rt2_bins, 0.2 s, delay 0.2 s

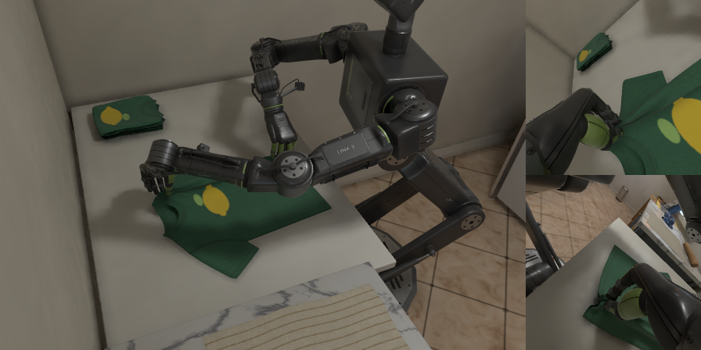R 291 -12 49, 0 1 -100, -28 96 1, 0, tips 15 35 125, 21 49 125, 9 51 127, -13 47 122, -27 49 109. L 643 86 50, 1 0 -100, -28 96 0, 0, tips 16 -32 124, 21 -48 125, 5 -47 125, -12 -46 122, -27 -48 109. Base. Camera 557 1024 899, -14 -74 -66, -99 17 2

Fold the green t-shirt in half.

0 128 128 141 128 128 128 255 128 128 128 128 128 128 128 128 128 128 128 128 128 128 128 128 128 141 128 128 128 255 128 128 128 128 128 128 128 128 128 128 128 128 128 128 128 128 128 128
